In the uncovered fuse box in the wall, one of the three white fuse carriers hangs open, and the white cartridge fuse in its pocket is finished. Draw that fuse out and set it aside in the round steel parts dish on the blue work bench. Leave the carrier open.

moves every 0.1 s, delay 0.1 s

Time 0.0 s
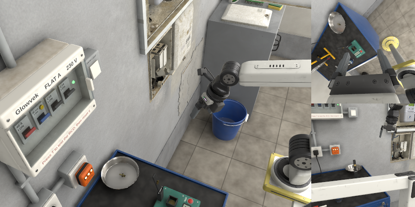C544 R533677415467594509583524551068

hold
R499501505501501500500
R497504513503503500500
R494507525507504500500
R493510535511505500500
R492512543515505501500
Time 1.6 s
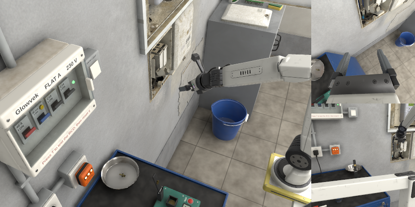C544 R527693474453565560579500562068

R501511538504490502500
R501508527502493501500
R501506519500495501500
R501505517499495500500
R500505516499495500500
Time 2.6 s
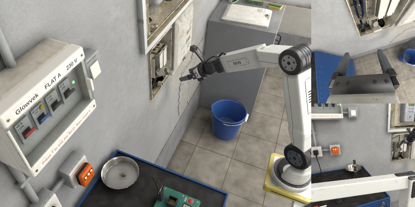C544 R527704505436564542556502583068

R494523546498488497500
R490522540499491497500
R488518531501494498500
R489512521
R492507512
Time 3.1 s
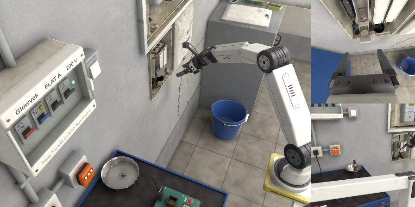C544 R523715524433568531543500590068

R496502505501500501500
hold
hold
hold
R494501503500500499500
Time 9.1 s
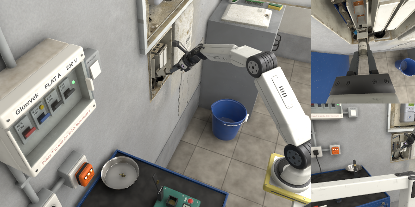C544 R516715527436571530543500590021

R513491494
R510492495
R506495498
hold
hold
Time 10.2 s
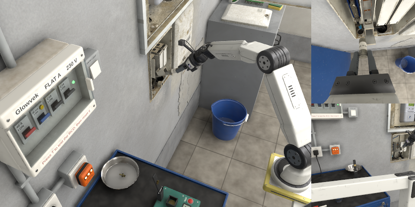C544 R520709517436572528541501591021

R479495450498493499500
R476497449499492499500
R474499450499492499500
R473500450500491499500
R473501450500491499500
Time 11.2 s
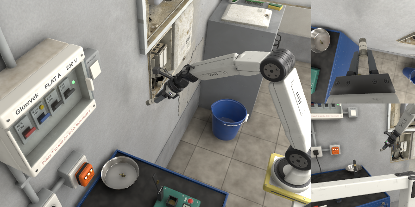C544 R492709463434575507511501599021

R473508452500491500500
R473509451501491500500
R473510451501490500500
R474512452500490500500
R475513452500490500500
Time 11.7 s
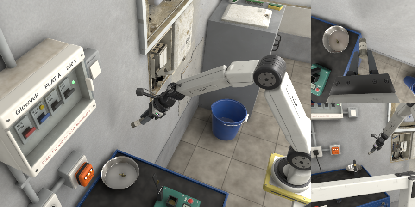C544 R477715437434575496493500600021

R475515452501491499500
R476517454501491499500
R479517459500492499500
R483517465499493499500
R488515474499494499500
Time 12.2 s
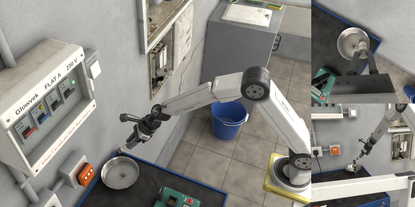C544 R466722416436576487479499598021

R492511483
R496506493
R499502498500499500500
hold
hold
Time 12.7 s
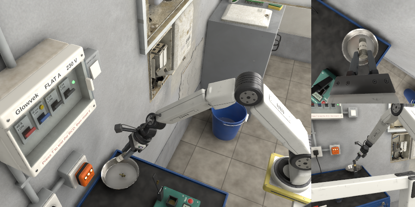C544 R464726410438577483474500597021

hold
R497506499500500500504
R494513498
R493520498
R493523498
R495524499
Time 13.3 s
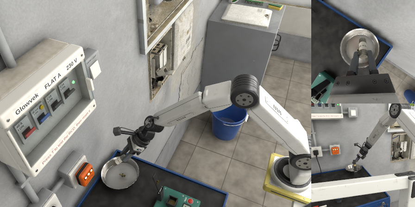C544 R461733409438577483474500597021

R497522499
R499518500
R499513500
R500510500
R502508500
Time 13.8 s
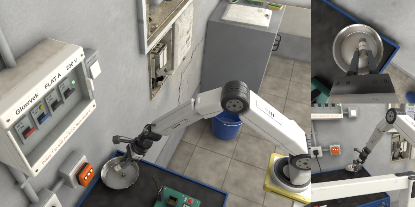C544 R460742409438577484474500597021

R504507501
R504507502
R505508502
R505509501
R505509501
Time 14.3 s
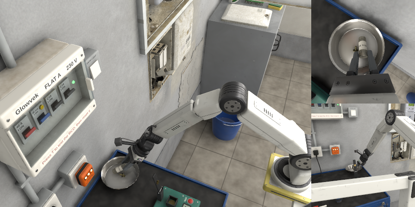C544 R462746409437576483474500597022

R504509501
R503508501
R502508500
R501506500
hold
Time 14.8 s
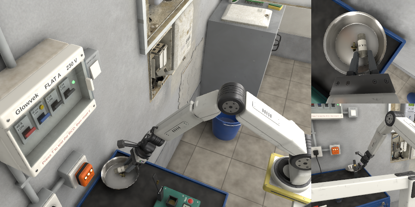C544 R463750410438576483474500597022

hold
hold
R500500500500501500510
R500500500500501500505
hold
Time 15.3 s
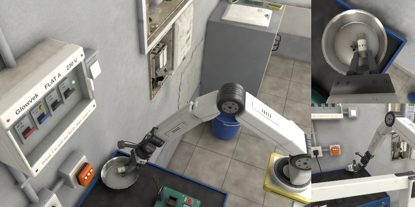C544 R463750410437576484475500597026

hold
R501497500
R502491500
R505484501
R507476502
R509469503500500500519
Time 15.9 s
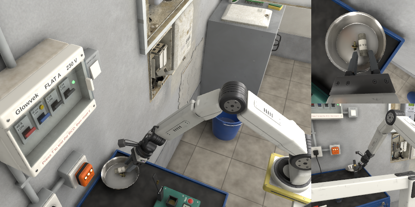C544 R465745410437576484475500597026

R512466503
R513467503500499499527
R512469503
R511475503500500500504
R508483502
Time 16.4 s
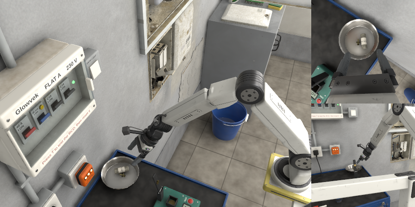C544 R471729412438577484475500597068

R505490502
R502496501
hold
hold
hold
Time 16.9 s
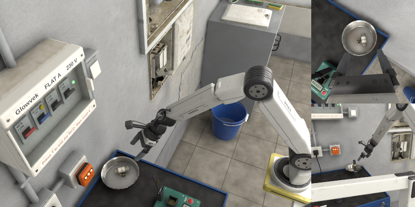C544 R473725412438577484475500597068

hold
hold
hold
hold
hold
hold
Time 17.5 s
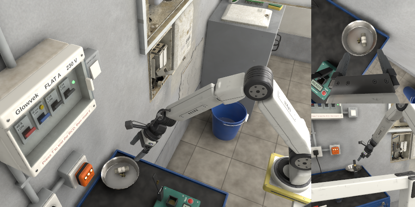C544 R473725412438577484475500597068

hold
hold
hold
hold
hold
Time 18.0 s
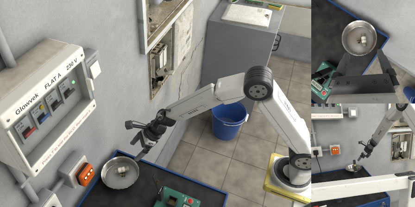C544 R473725412438577484475500597068

hold
hold
hold
hold
hold
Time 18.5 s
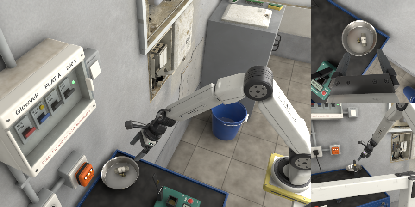C544 R473725412438577484475500597068

done
